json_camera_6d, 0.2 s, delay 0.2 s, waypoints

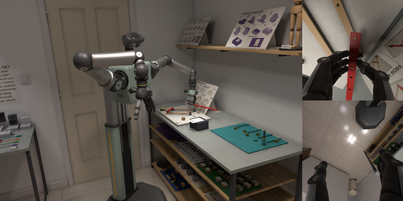R -39 68 1340, 5 96 26, 52 -25 81, 126, tips 0 -75 145, 23 74 147, 0 74 147, -23 74 147. L 405 32 2378, 3 97 24, 71 -19 68, 16, tips 0 18 144, 23 -16 146, 0 -16 146, -23 -17 146. Base. Camera 800, -5 -96 -27
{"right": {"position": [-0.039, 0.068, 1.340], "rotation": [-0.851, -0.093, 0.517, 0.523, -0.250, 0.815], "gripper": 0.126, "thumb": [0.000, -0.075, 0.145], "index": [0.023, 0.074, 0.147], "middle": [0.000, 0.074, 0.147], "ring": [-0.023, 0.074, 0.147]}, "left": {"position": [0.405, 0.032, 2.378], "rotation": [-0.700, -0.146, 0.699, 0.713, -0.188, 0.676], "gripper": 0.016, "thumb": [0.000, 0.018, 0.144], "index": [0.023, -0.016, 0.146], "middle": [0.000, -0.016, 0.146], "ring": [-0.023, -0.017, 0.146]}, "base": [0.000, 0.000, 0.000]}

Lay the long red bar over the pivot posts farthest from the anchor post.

{"right": {"position": [-0.037, 0.070, 1.338], "rotation": [-0.851, -0.098, 0.517, 0.523, -0.258, 0.812], "gripper": 0.126, "thumb": [0.000, -0.075, 0.145], "index": [0.023, 0.074, 0.147], "middle": [0.000, 0.074, 0.147], "ring": [-0.023, 0.074, 0.147]}, "left": {"position": [0.407, 0.033, 2.377], "rotation": [-0.697, -0.164, 0.698, 0.716, -0.189, 0.672], "gripper": 0.002, "thumb": [0.000, -0.001, 0.136], "index": [0.023, -0.005, 0.143], "middle": [0.000, -0.006, 0.143], "ring": [-0.023, -0.006, 0.142]}, "base": [-0.001, 0.000, 0.002]}
